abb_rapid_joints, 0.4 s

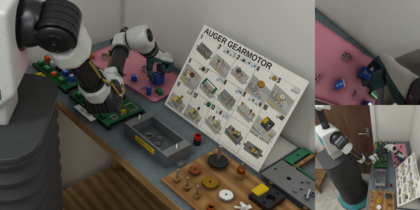R joints 21 15 76 -11 -70 44, 535 -417 34, 0 0 -100, 70 -71 0, 17, tips 15 25 124, 15 70 125, 7 43 69, -9 40 61, -21 40 55. Torso joints 447. Base. Camera -1056 -419 1039, 81 0 -58, 4 -100 6
MoveAbsJ [21.4,15.2,75.8,-10.9,-70.2,44.5], vmax, fine, tool0;
g_MoveTo 16.6;
Set_thumb [15.0,25.0,124.3];
Set_index [14.9,69.9,125.0];
Set_middle [6.7,43.4,68.8];
Set_ring [-9.4,40.0,61.2];
Set_little [-20.5,39.7,55.4];
Set_torso [447.3];
Set_base [0.0,0.0,0.0];

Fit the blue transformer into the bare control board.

MoveAbsJ [21.2,15.5,77.9,-10.5,-72.2,44.0], vmax, fine, tool0;
g_MoveTo 2.1;
Set_thumb [15.9,37.4,121.8];
Set_index [16.5,57.0,122.1];
Set_middle [6.8,43.4,64.5];
Set_ring [-9.9,40.5,57.9];
Set_little [-20.9,40.4,52.5];
Set_base [0.1,0.0,0.0];
